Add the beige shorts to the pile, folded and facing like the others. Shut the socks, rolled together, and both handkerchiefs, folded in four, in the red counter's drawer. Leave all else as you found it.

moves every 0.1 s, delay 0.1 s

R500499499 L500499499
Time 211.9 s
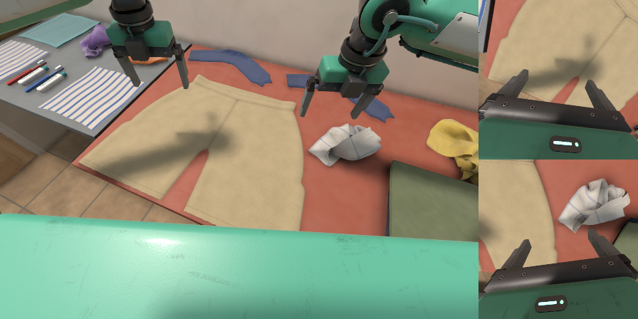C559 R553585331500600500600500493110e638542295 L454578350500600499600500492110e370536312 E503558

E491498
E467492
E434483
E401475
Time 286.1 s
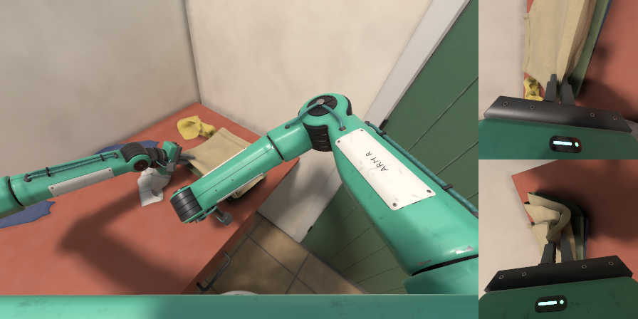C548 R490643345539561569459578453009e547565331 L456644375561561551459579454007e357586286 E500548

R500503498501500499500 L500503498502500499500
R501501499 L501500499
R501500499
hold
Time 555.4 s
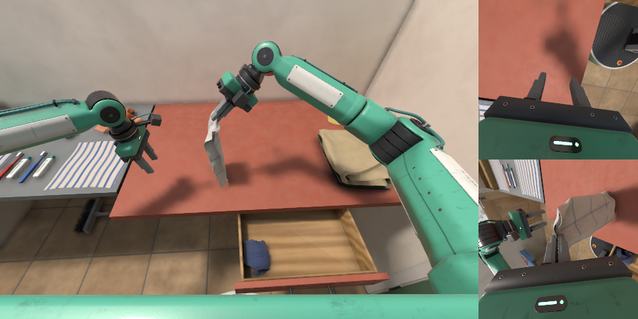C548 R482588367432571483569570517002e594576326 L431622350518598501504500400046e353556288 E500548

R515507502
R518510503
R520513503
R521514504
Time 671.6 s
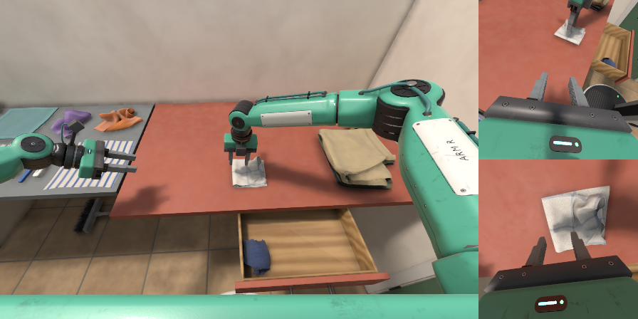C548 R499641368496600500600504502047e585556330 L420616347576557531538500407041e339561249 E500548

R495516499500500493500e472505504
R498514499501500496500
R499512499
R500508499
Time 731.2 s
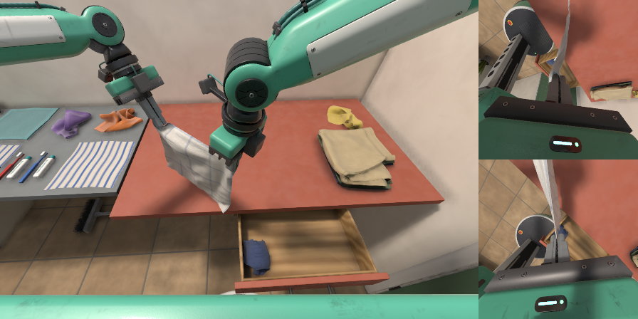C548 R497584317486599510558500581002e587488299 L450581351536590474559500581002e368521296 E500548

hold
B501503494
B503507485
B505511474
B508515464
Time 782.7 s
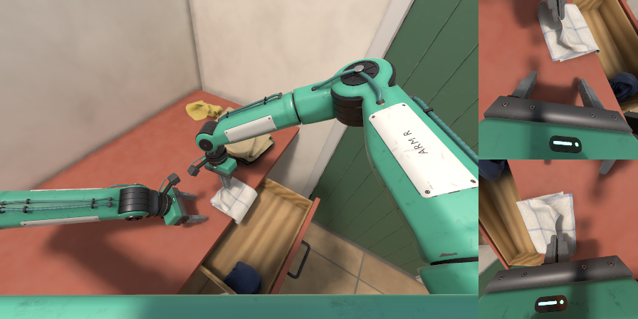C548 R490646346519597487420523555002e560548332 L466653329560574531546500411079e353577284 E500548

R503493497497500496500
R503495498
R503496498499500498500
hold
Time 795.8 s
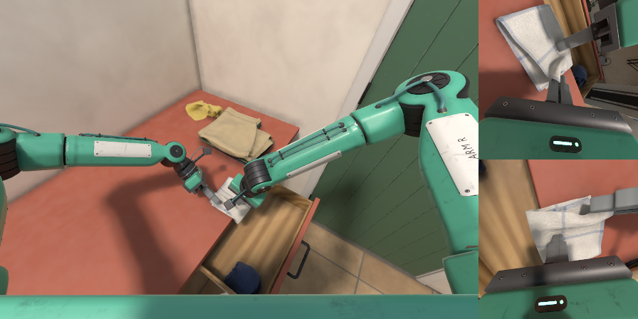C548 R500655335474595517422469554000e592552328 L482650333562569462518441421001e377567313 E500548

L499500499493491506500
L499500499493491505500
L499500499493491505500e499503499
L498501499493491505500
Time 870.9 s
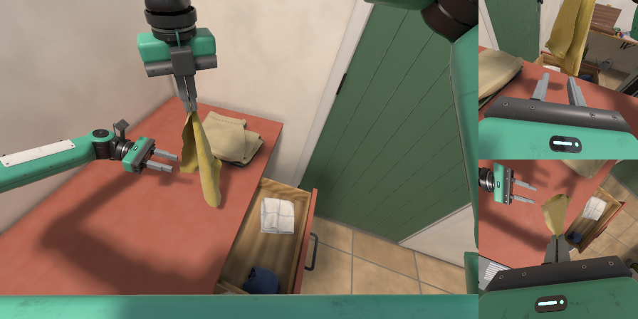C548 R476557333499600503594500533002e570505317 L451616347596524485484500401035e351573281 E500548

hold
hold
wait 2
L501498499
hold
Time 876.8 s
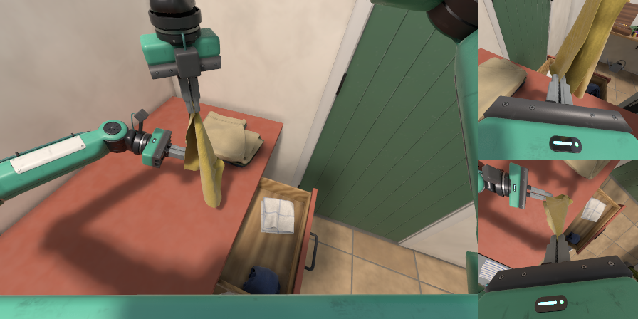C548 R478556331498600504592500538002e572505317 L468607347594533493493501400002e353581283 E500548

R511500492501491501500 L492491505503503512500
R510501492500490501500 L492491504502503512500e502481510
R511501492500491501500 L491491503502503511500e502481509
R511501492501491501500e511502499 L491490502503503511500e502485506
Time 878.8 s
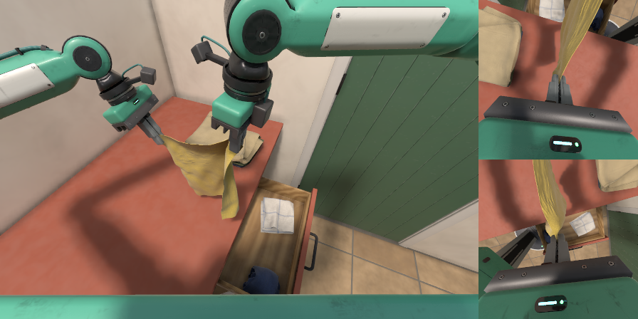C548 R499571317488599506547500588002e599519317 L450588342535593493469504405002e357551293 E500548

R511517492500494501500 L503493489502503512500
R511518493 L506494489502503512500
R510517493500499500500 L506496490502503510500
R508514494 L505497491502502508500
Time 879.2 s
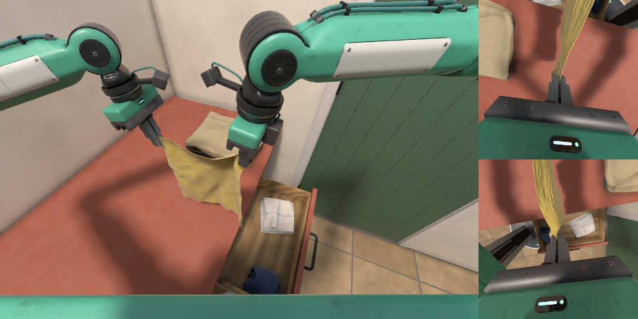C548 R504579314487599505539500592002e604525318 L451585338518598495464502407002e361546297 E500548

R506510495 L504498493501501506500
R504508497 L504498495501501504500
R503504498
R501501498
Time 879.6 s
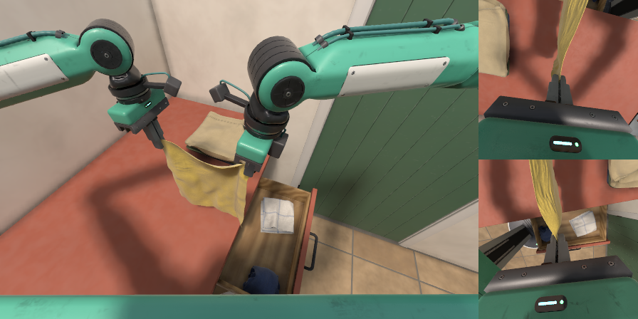C548 R506584313487599505539500592002e606528318 L453584335509600497462500408002e364543301 E500548

hold
hold
hold
hold
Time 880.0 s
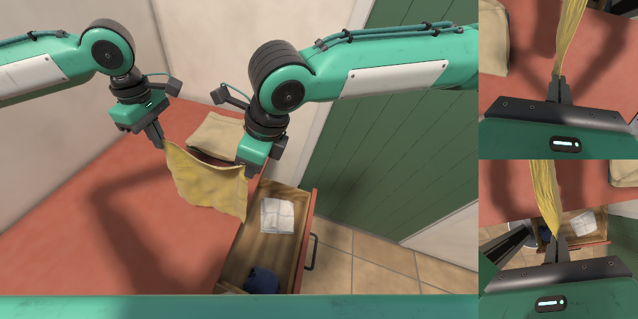C548 R506584313487599505539500592002e606528318 L453584335508600497461500408002e364543301 E500548

R501499499
hold
hold
hold
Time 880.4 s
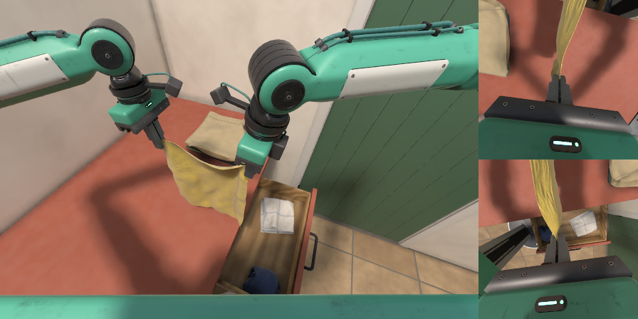C548 R506584313487599505539500592002e606528318 L453584335508600497461500408002e364543301 E500548

hold
hold
hold
hold
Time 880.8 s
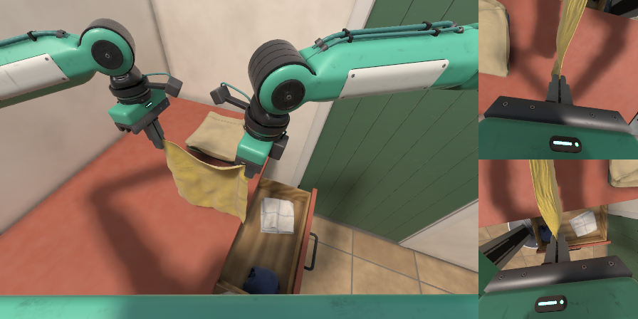C548 R506584313487599505539500592002e606528318 L453584335509600497461500408002e364543301 E500548

hold
hold
hold
hold
hold
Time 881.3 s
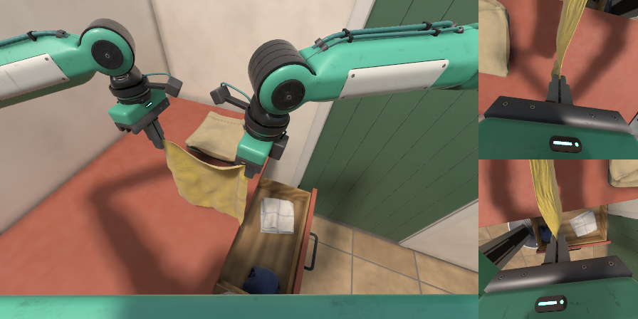C548 R506584313487599505539500592002e606528318 L453584335509600497461500408002e364543301 E500548

hold
hold
hold
R501501499500500499500 L500501499500500501500
R502503499500500498500 L499503500
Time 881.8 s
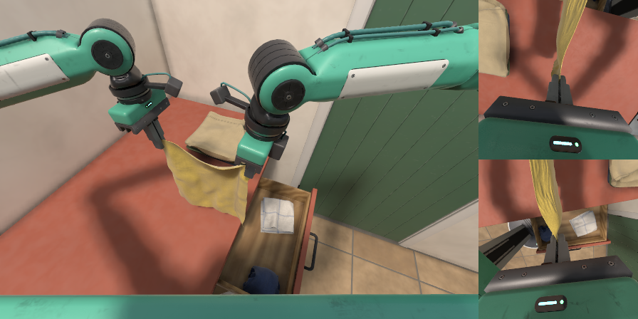C548 R506584313487599505539500592002e606528318 L453584335508600497461500408002e364543301 E500548

R502506498499500496500 L499506500
R502507498498500495500 L498507500501501501500
R502506498498499496500 L498506500
R502504498499499497500 L499504500
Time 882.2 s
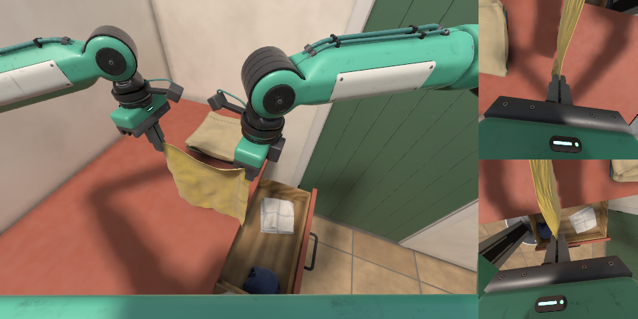C548 R507587312493600503539500592002e604528319 L452587336507600497461500408002e364544301 E500548

L500501499
hold
hold
hold
hold
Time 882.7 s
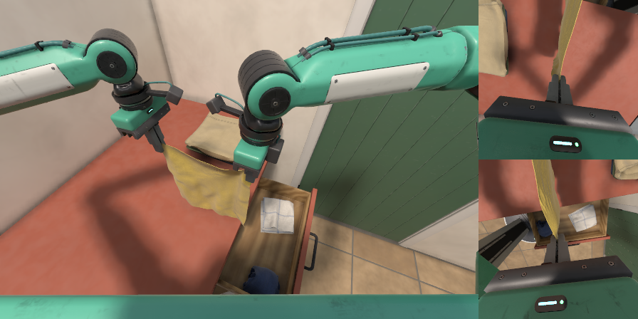C548 R507588312495600502538500592002e602528319 L452588336507600498461500408002e364545300 E500548

hold
hold
hold
R501504499e501500500 L501502499
R502508500 L501505500
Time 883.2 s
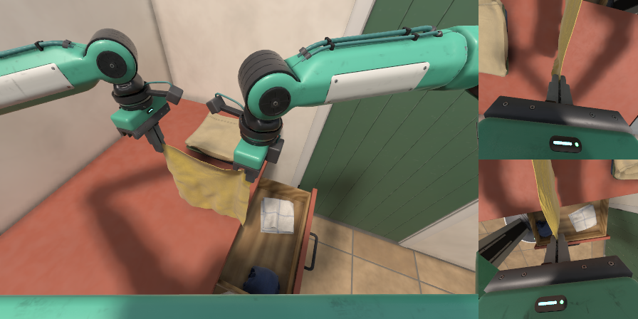C548 R507588312495600502538500592002e603528319 L452588336507600498461500408002e364545300 E500548

R502511502 L502508502
R503515505 L503511505
R505517509499500500500 L505514509499500501500e507502508
R507518512497500501500 L506516512497500502500
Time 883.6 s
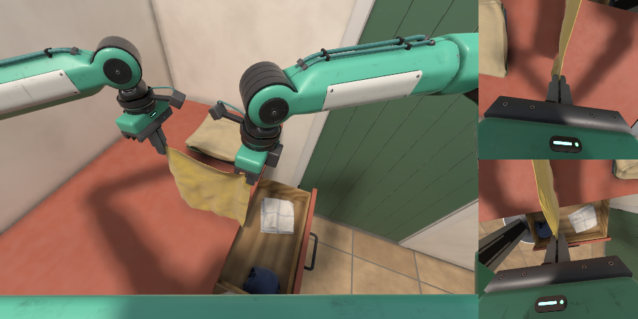C548 R508593314495600502539500592002e603530320 L452592337507600497461500408002e364546301 E500548

R508518515497500502500 L508516515497500502500
R509517517497500502500 L509516517497500501500
R509515518497500501500 L509516518497500501500
R508514518498500501500 L508515518498500501500
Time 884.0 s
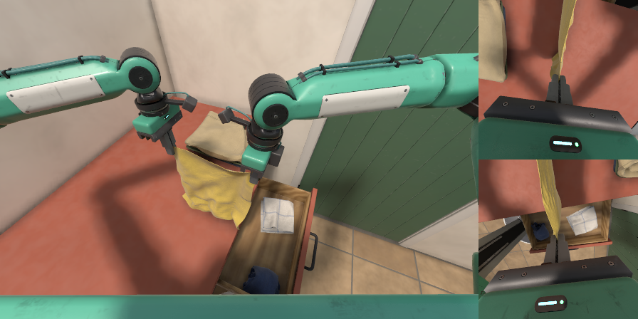C548 R511600320493600498539505592002e607537320 L455599344505600493461495408002e369548307 E500548

R508514518498500501500e506512499 L508514518498500501500
R509514518498500501500e508510498 L509512518498500501500
R509513518497500501500 L509513518498500501500
R509513519497500501500 L509513519498500501500
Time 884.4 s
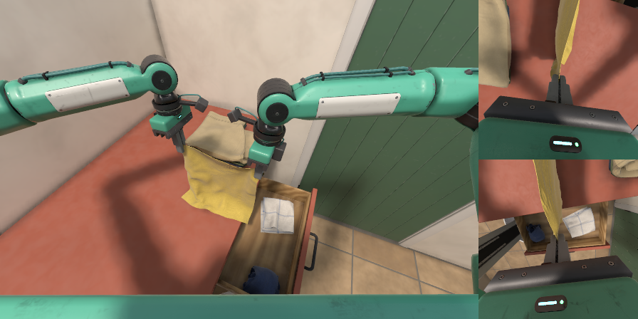C548 R514606327492600494539508592002e611543319 L458605351503599489461491408002e376551313 E500548

R508513519498500501500 L508513519498500501500
R508514518498500502500 L508513518498500501500
R508514518498500501500 L508514518498500501500
R509514518498500501500 L509514519498500501500
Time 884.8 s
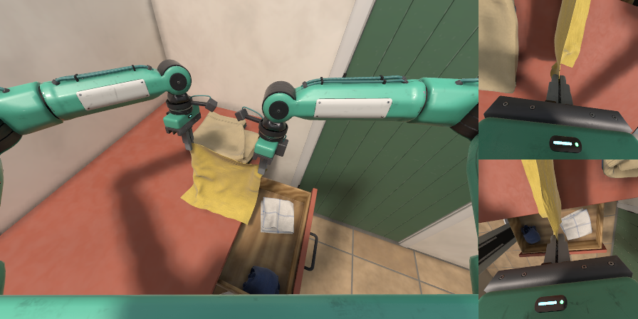C548 R518613337490599490538514591002e613548318 L462612360501599485461487409002e383554318 E500548

R508514518498500501500 L508514518498500501500e520505512
R508515518 L508514518498500501500
R508515518499500501500 L508514518498500501500
R508515517498500501500 L508515517
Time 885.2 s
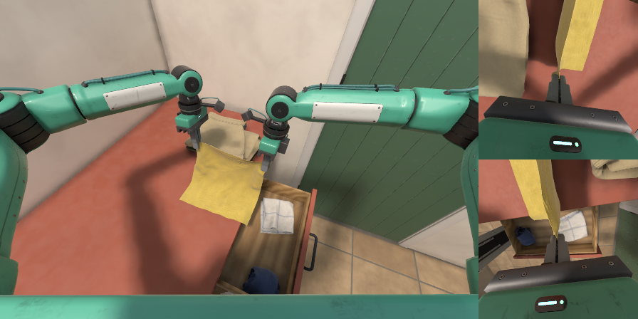C548 R521620345488598486538517591002e613553318 L465619369500598481462483409002e391557323 E500548

R507512516 L507512515499500501500
R505510512499500500500 L505510512499500501500
R504507508 L504507508
R503504505499500501500 L502505505500500500500
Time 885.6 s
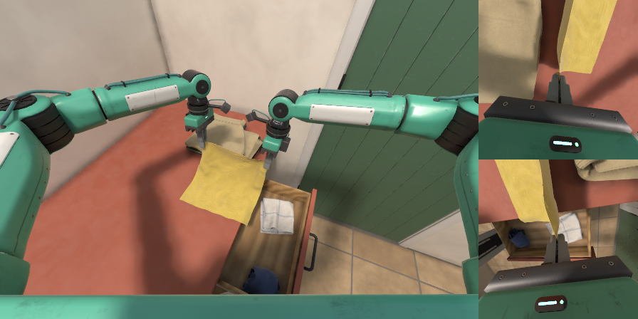C548 R524626352487598484538520590002e613558318 L468625376498598479462480410002e399561326 E500548

R501502502 L501502502
R500500500500500500500
hold
L500498499
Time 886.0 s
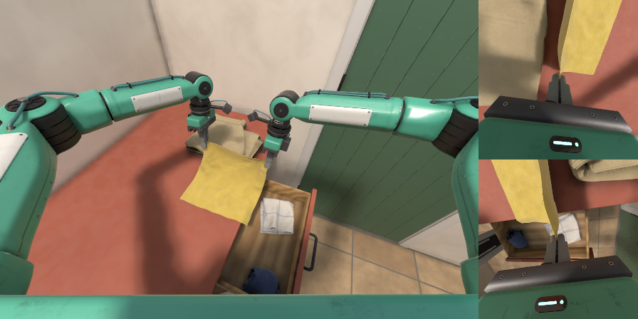C548 R525628354487598483538521590002e613559318 L469627377498598479462480410002e401562327 E500548

hold
hold
L499499499
L499499500
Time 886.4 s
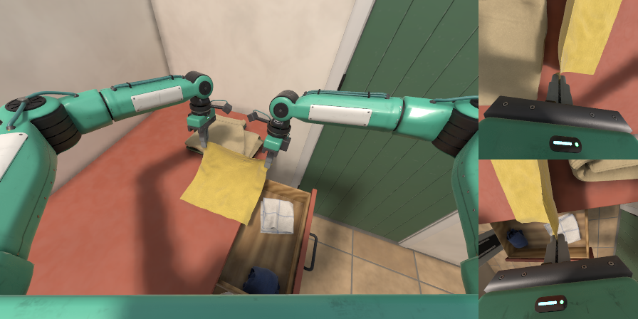C548 R525628354487598483538521590002e613559319 L469627377498598479462480410002e401562327 E500548

R499499499
hold
hold
hold
R500499498501500500500 L499499498501500500500
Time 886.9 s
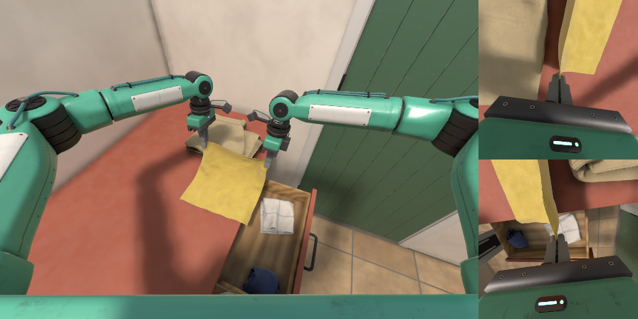C548 R525628354487598483538521590002e613559319 L469627378498598479462480410002e401562327 E500548

R499500497503500499500 L499499497502500499500
R498500496504500498500 L498499496504500498500
R497500496506500498500e496494502 L497500495506500497500
R496500494508500497500 L497501494507500497500e485500493
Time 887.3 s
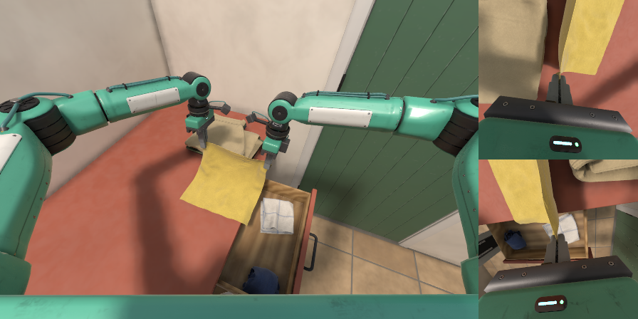C548 R524628353489599487539516591002e613558319 L468627377500599483462485409002e399562326 E500548

R496500493509500496500 L496502493508500497500e482499491
R496501492509500496500 L496502492509500496500e482500491
R496502492509500496500 L495504491509500496500
R496502491509500496500 L495503491510500496500
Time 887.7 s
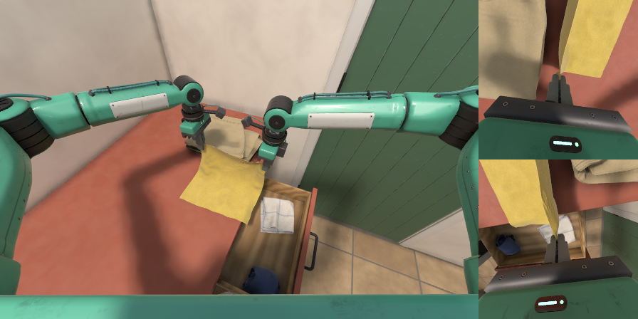C548 R523627351494600501539502592002e612553319 L467626374506600496461498408002e391560322 E500548

R495502490509499496500 L495504490510500496500
R495502490509499496500 L495504489509500496500
R495503489509500496500 L495505489509500496500
R494505488509500496500 L494506489509500496500
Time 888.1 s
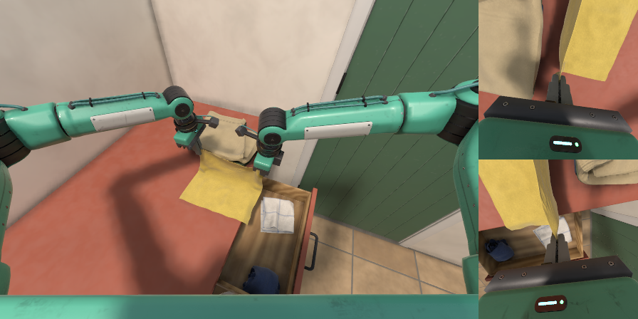C548 R520629347500599514538487591002e609552321 L465629370512599510462513409002e381561317 E500548

R494506487509500496500 L494506488509500497500
R494506487510500497500 L494507487509500497500
R494507486510500497500e484499507 L494508485509500496500
R494508485509500496500 L493508485509500496500
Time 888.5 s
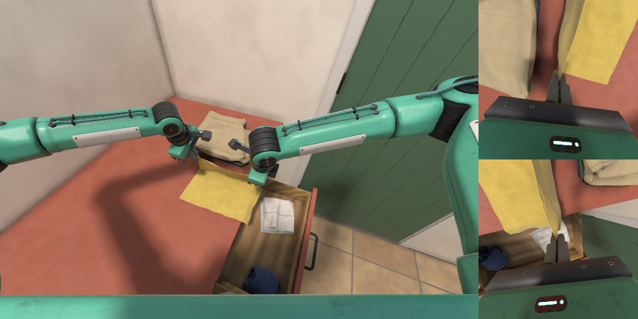C548 R518632342505596528537472588002e605551323 L462632365517596523463528411002e373564310 E500548

R493508484509500496500 L493509485510500496500
R493510483509500496500 L493511484510500496500
R493511483509500496500 L492512482509500496500
R492513482509500496500 L492514482508500497500
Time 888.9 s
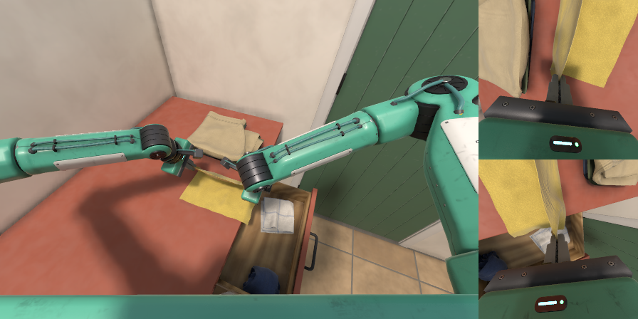C548 R515636335511591541535458584002e596553327 L459637359523590536465542416002e365568302 E500548

R492515482509500496500 L492515481509500497500
R493515482509500496500 L493516482509500496500
R493515482508500497500 L493516482508500496500
R494513485507500497500 L494514485507501497500
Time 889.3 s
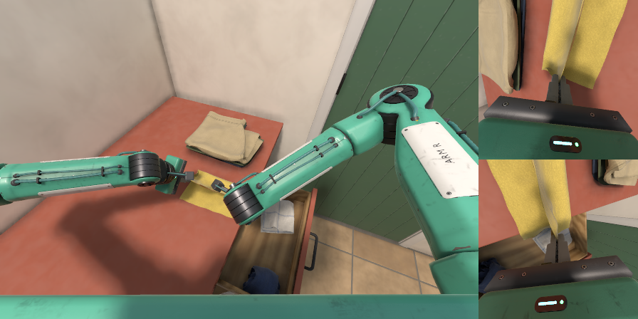C548 R511643328516584552533446577002e583559331 L455644351527584547468554422002e358574293 E500548

R496512488506500498500 L496511487506501498500
R498509492504500498500 L497508491504500499500
R499506494503500499500 L499506493503500499500
R500503496 L500503496
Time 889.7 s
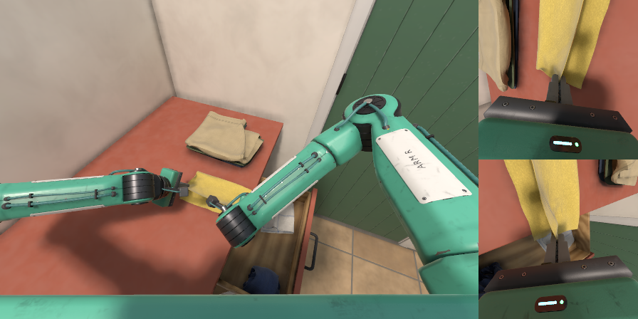C548 R509648324519579558531439573002e574566332 L453649347530579553469561427002e354578286 E500548

Re497499500
hold
hold
hold
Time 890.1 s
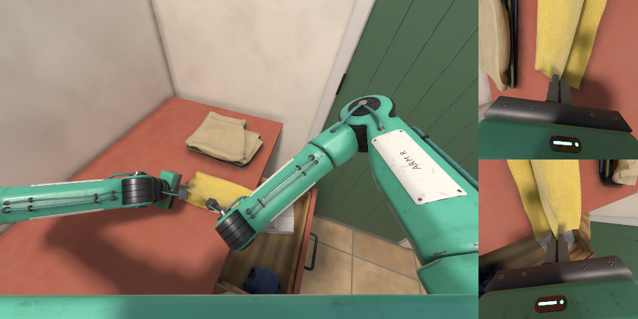C548 R509649323519579559531438573002e572566332 L453650346531579554469562428002e354579285 E500548

hold
hold
R502499500
hold
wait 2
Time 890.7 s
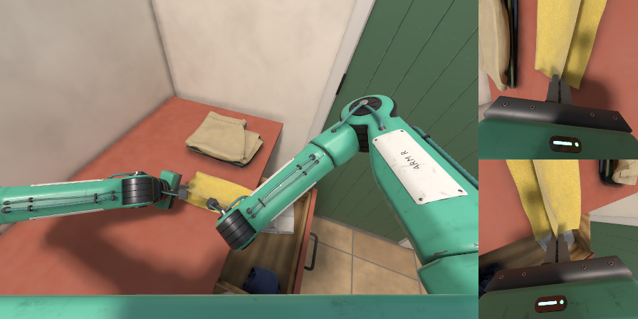C548 R509649324519579559531439573002e572566332 L453650346531579554469562427002e354579285 E500548

hold
R500501498 L500501499
R500503497 L500503498
R500504496 L500504497
R500504496 L500504497
hold
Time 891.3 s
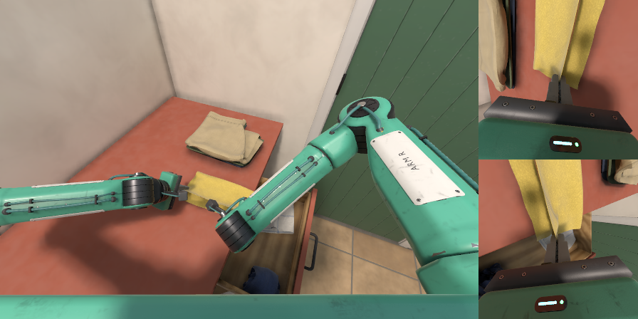C548 R509650323519579559531438573002e572567332 L453651346531579554469562427002e354580284 E500548

hold
hold
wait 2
L502499499
hold
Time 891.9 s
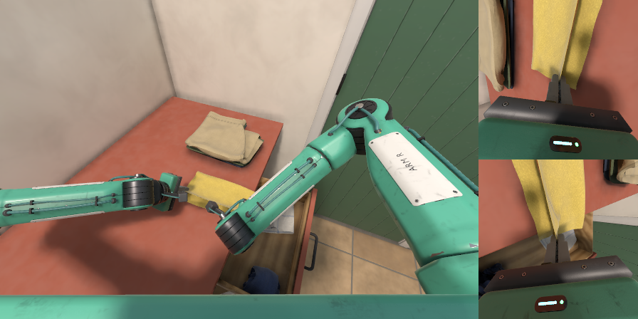C548 R509651322519579559531439573002e571568332 L452652346531579554469561427002e354580284 E500548

hold
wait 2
L501498499500499500510
L501498499500499500515
L501498499
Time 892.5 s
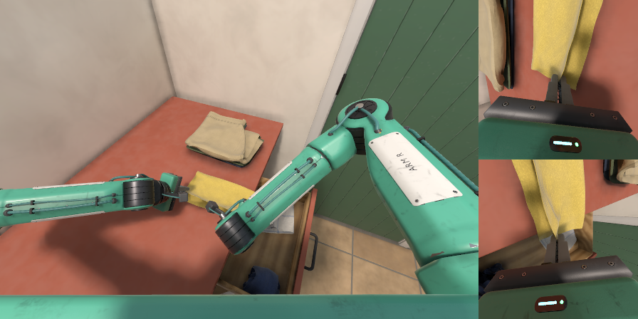C548 R509651322519579559531439573002e571568332 L453652346530579554470561427012e354580284 E500548

L500497498
L499493496
R501499499500500500510 L497489493
R501499499500500500508 L496486490
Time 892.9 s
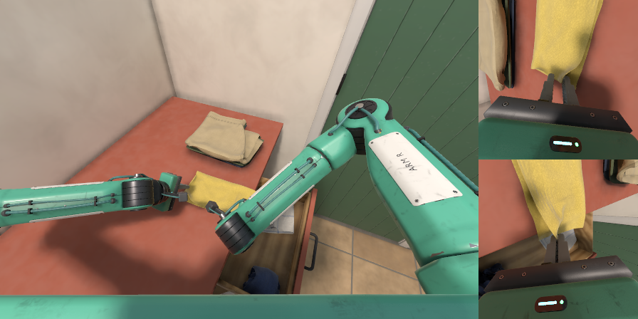C548 R509651322519579559531439573002e571568332 L452650345530579554470561427017e353580284 E500548

R500498499500500500506 L495484488
L494481486
R501497499 L494479485
R500494496 L496486490e494489493
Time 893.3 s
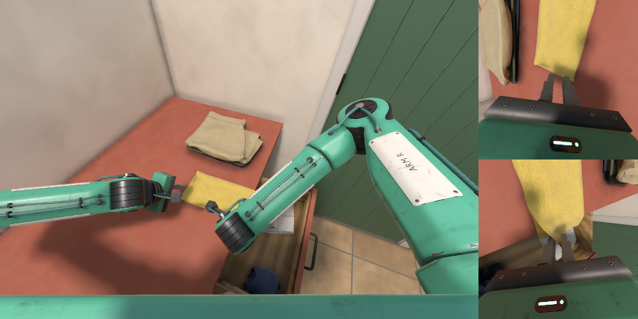C548 R509650322519579558531439573012e571568332 L450644340530579554470562427017e350576279 E500548

R499490492 L499494496
R497486489
R497484488
R496481485e489489501
